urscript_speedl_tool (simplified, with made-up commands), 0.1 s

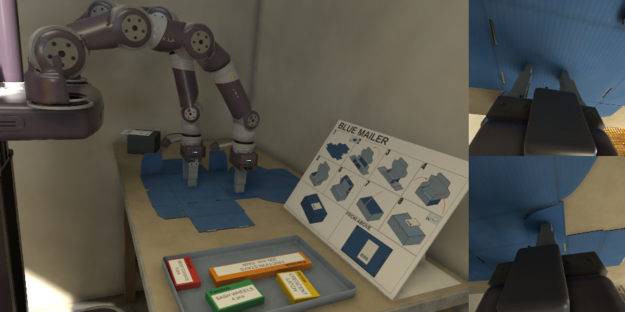R 48 414 1029, -1 100 0, 37 0 -93, 0. L -115 420 1093, 0 100 0, 37 0 -93, 58. Base. Camera 1235, 2 29 96, 100 -8 0

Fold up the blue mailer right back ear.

right: speedl(in_tool([0.002, 0.005, -0.006, 0.00, 0.00, 0.00]), a=5)
right: rq_move(255)
left: speedl(in_tool([0.000, 0.000, 0.000, 0.00, 0.00, 0.00]), a=5)
left: rq_move(98)
set_base([0.000, 0.000, 0.00])
